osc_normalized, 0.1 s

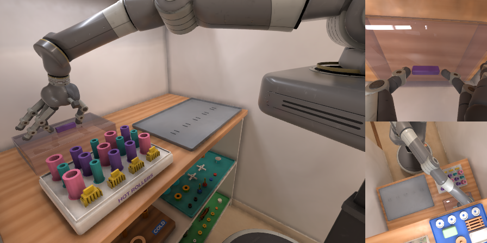R 665 597 100, 27 17 -95, -40 92 6, 77, tips 0 -51 176, 30 124 157, 0 49 178, -30 124 157. Base. Camera -97 494 392, 79 -44 -43, -49 -87 -2

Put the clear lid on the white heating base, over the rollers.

[0.000, 0.000, 0.000, 0.000, 0.000, 0.000, 0.01, 0.000, 0.014, 0.000, 0.000, 0.000, 0.000, 0.000, -0.014, 0.000, 0.000, 0.000, 0.000, 0.000, 0.000, 0.000]
